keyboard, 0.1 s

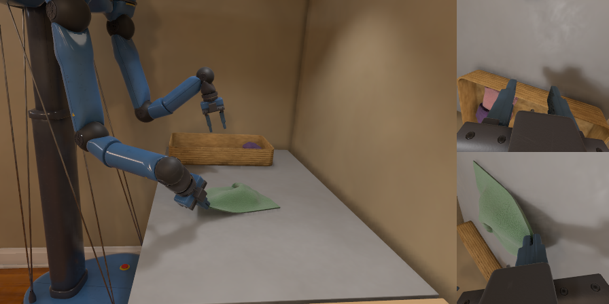R -50 450 919, 40 70 60, -39 72 -58, 2. L -30 288 1345, 27 96 3, -95 28 -11, 50. Base. Camera 1306, 2 28 96, 100 -6 0

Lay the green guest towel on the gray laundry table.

R> a7 f10 s10 x2
